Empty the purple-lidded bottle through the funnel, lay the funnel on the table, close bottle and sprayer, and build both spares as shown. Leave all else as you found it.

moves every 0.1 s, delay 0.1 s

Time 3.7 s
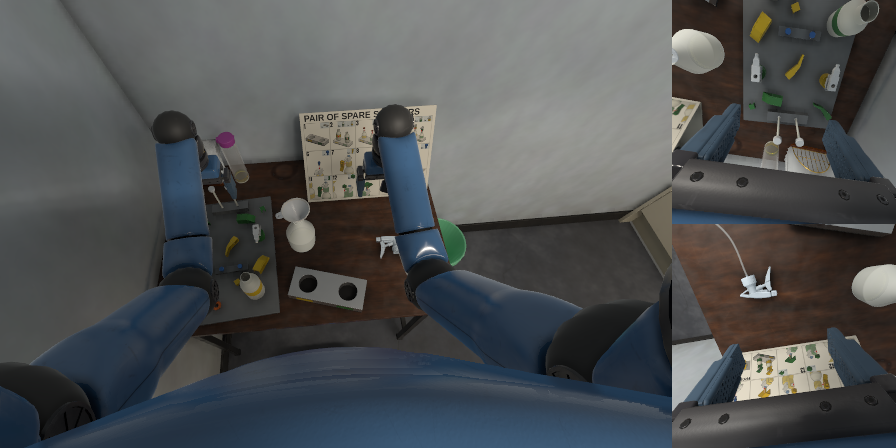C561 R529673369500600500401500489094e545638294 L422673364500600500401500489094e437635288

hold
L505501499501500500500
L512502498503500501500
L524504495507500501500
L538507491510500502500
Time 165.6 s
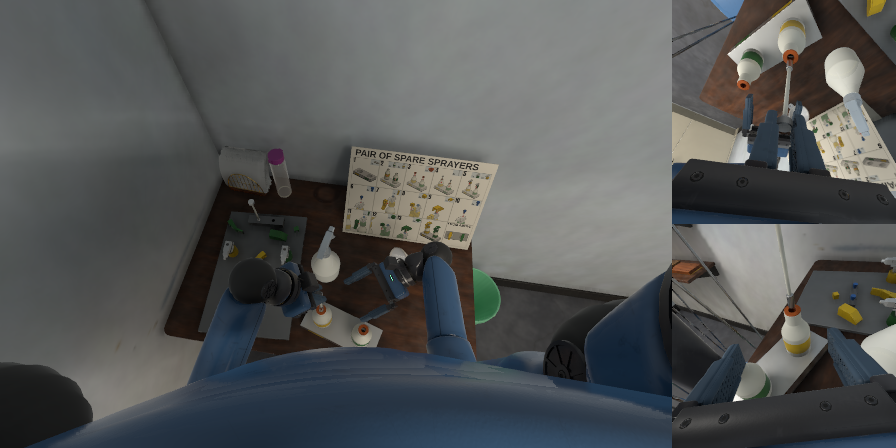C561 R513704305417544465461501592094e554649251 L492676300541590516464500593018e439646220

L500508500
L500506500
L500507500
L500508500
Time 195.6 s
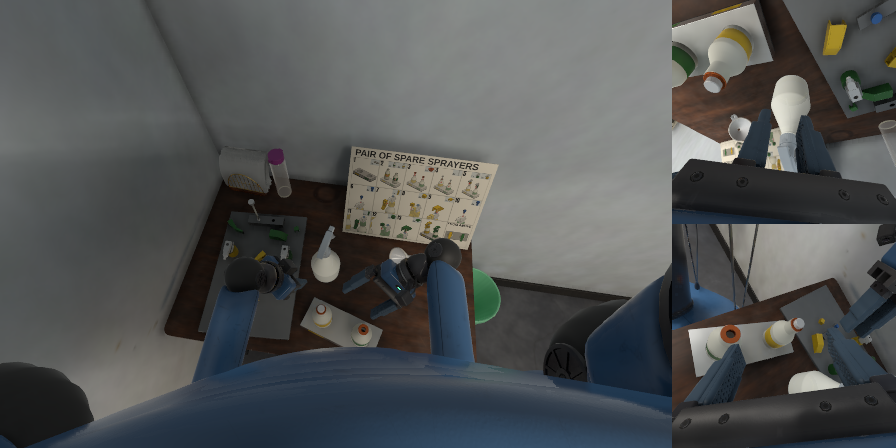C561 R515693301428564474431438537094e554648238 L475698321531590530431500572031e444647222

R509499491533475499500 L465497555499479502500
R509499491532475499500 L464497555500479501500
R510499491531474498500 L464497555500479501500
R510499491531474497500 L463497555500478501504
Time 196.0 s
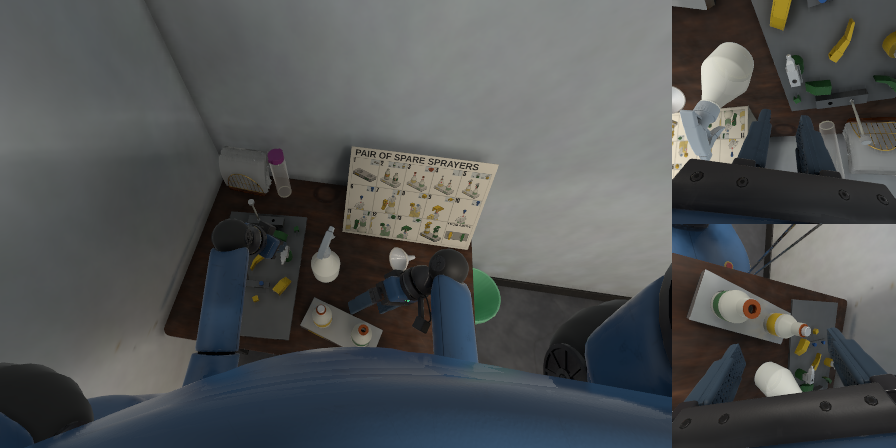C561 R520693297436575484428434476094e553646228 L459697345519591537411499546031e447649240

R510499492531473497500 L463499554500476500500
R510499492530472496500 L464501552501475500500
R511499492529472494500 L468504546501475500500
R511499491528472493500 L474506538501477500497
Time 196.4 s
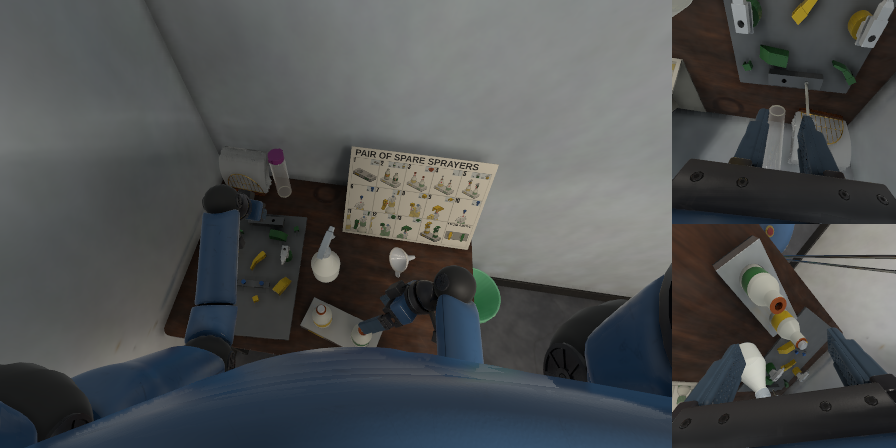C561 R524693293445583497447462424094e552642217 L443697367505591541401500512035e446647261

R510499492525474492500 L482506526501482500500
R508499493520477493500 L490504516501488500500
R506499495514483495500 L496502507501494500500
R504499497509490497500
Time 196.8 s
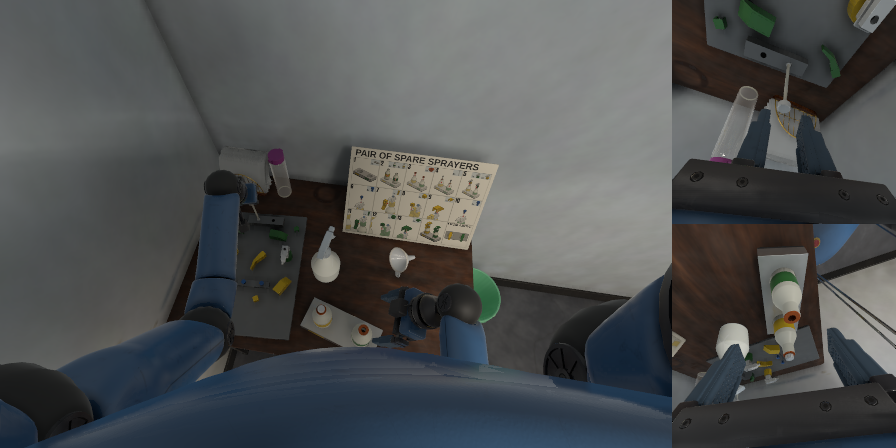C561 R529692290453588507478496403094e552637207 L435699377495591542401500488032e445643273

R502500498504496498500
R500500500501499499500
hold
R500500500
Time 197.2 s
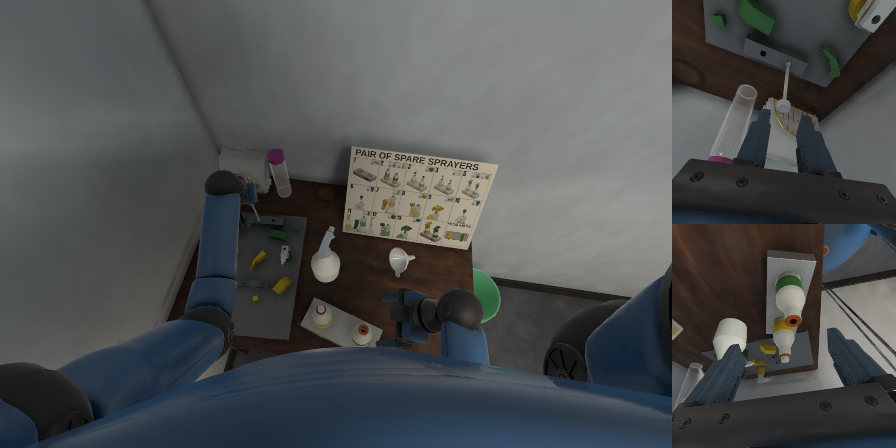C561 R529692290454588509484502401094e552636204 L435699378495590542401500488032e445643273

L500501500
L500503501
L500505502
L500509505
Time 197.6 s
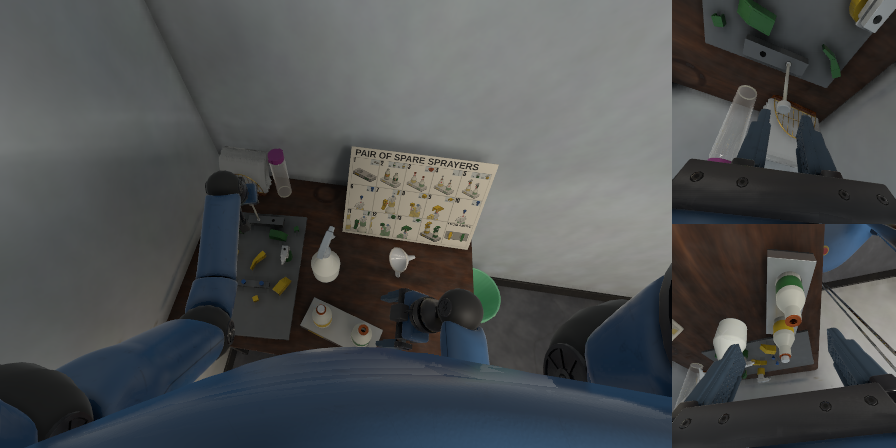C561 R529692290454588509484502401094e552636204 L435701378495590542401500488032e445643274

L500513507
L499516507
L499516507499500500500
L499513506
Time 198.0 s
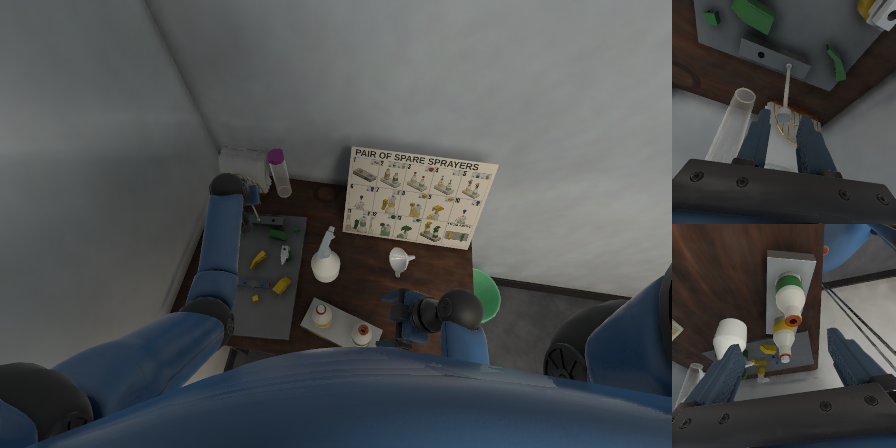C561 R529692290454588509484502401094e552636204 L435707381495591542401500488032e444642276

L500510504
L500506502
L500503501
hold
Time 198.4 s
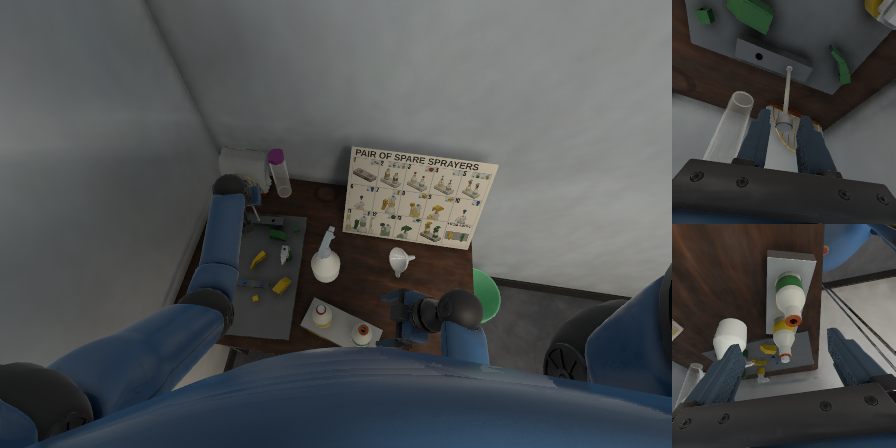C561 R529692290454588509484502401094e552636204 L435711382495591541401500488032e444640280

hold
L500499500500500500481
hold
hold
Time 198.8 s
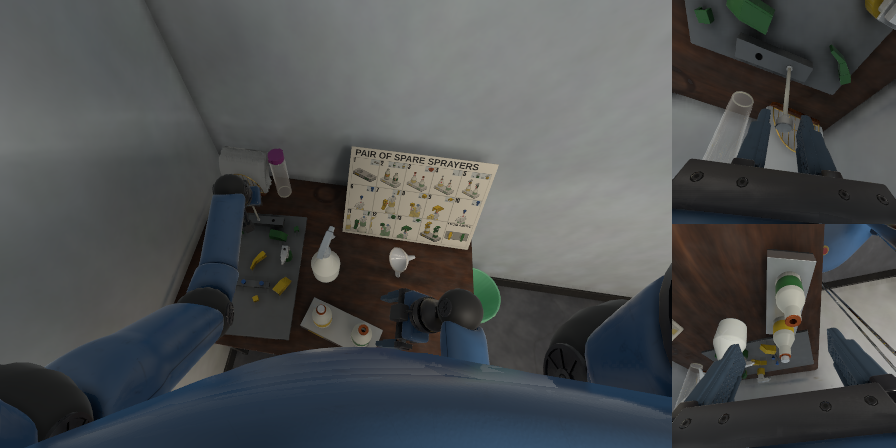C561 R529692290454588509484502401094e552636204 L435711383495591541401500488032e444640280

hold
hold
hold
L500500500
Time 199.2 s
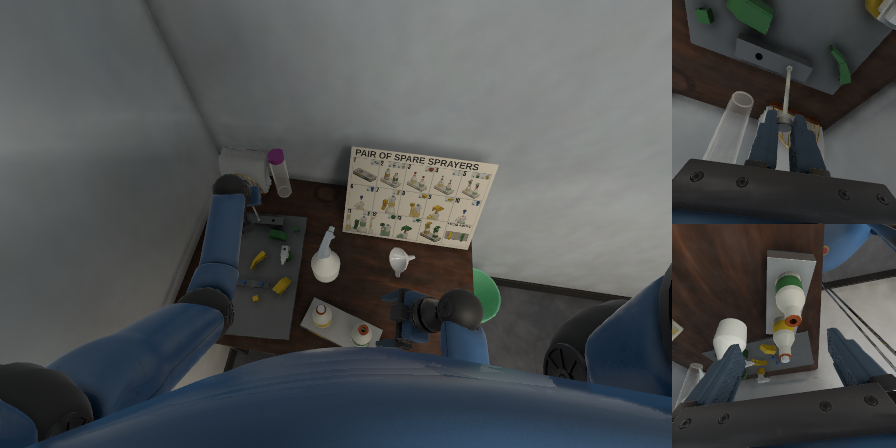C561 R529692290454588509484502401094e552636204 L435711383495591541401500488018e444640280

L500500500500500500493
hold
L500500500500500500504
hold
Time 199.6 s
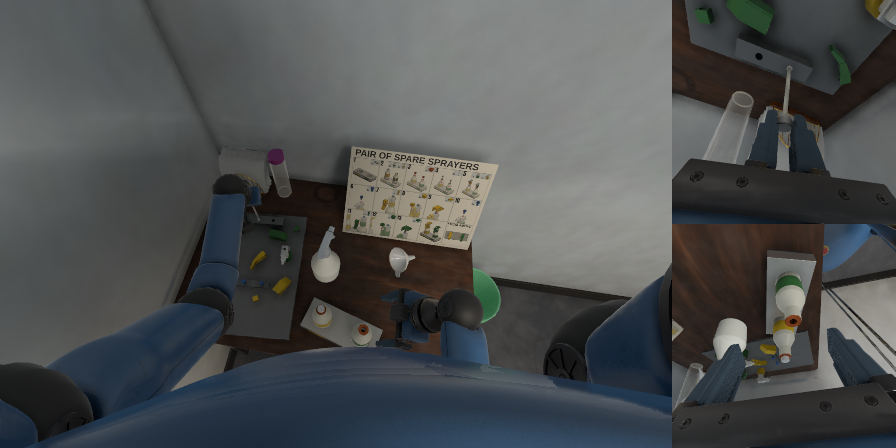C561 R529692290454588509484502401094e552636204 L435711383495591541401500488018e444640280

hold
hold
hold
hold
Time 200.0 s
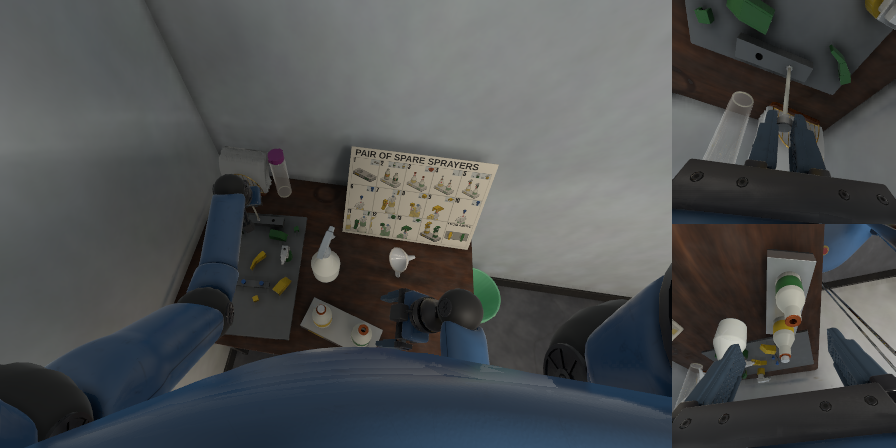C561 R529692290454588509484502401094e552636204 L435711383495591541401500488018e444640281

hold
hold
hold
L500497500
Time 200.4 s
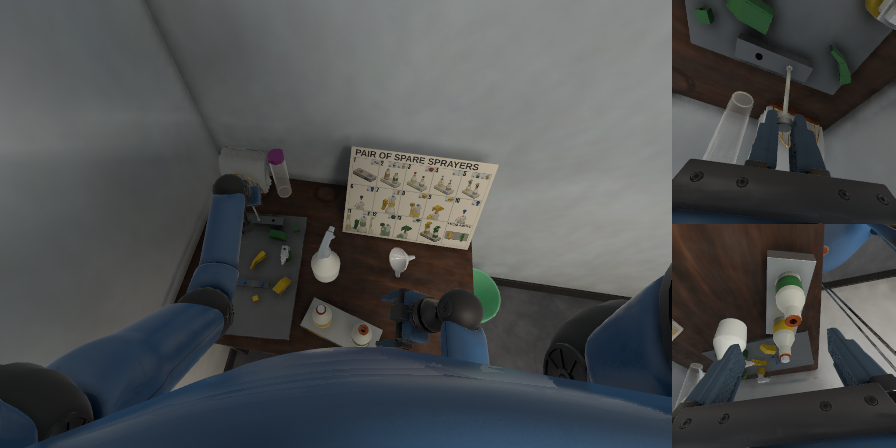C561 R529692290454588509484502401094e552636204 L435711383495591541401500488018e444640281

L500493500
L500487499500501500500
L502481497500504500500
L506474492500511500500
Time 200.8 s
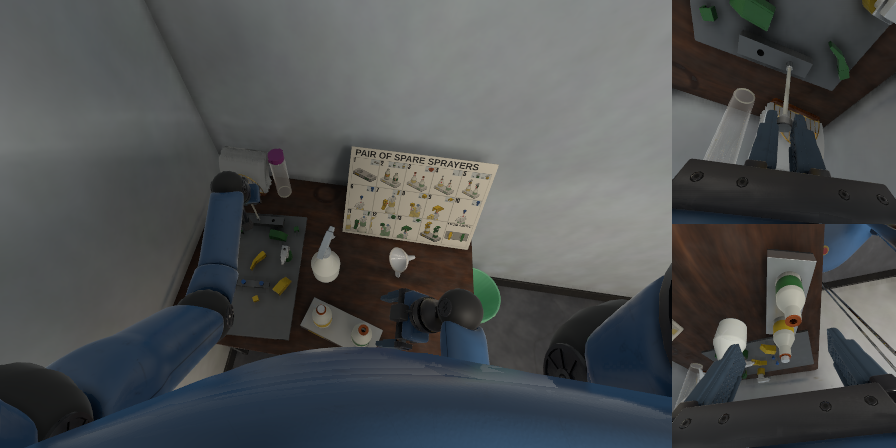C561 R529692289454588509484502401094e552636204 L435706382496591542401500489018e444640279

L511470486500518500500
L519470476500525500500
L527472466500530500500
L535476458500531500500
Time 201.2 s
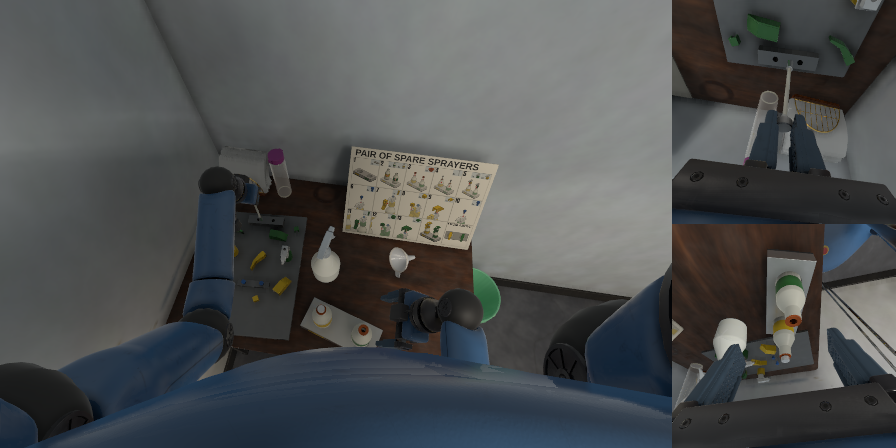C561 R529692290454588509484502401094e552636204 L441694374508591541402500520018e444643272

L540480453500529500500
L542484451499526499500
L543486451499524499500
L543487451499523500500
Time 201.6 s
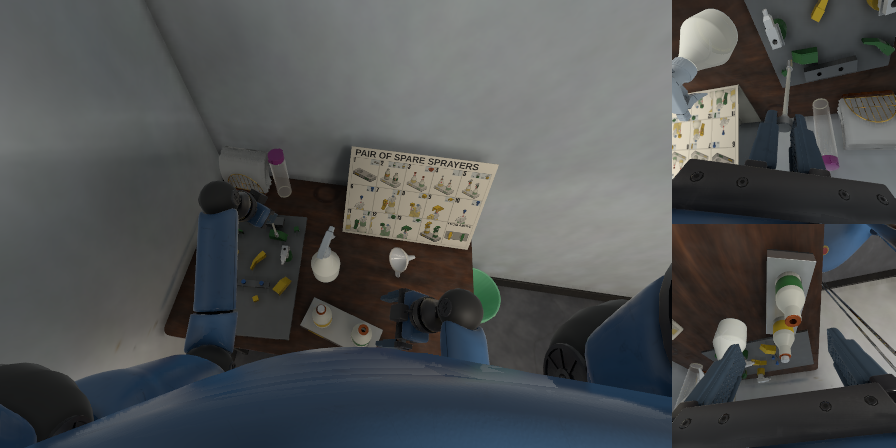C561 R529692290454588509484502401094e552636205 L459685354524591535418499558018e446647257

L543488451499522500500
L544489451499521499500
L544489451500520499500
L544490451500519499500
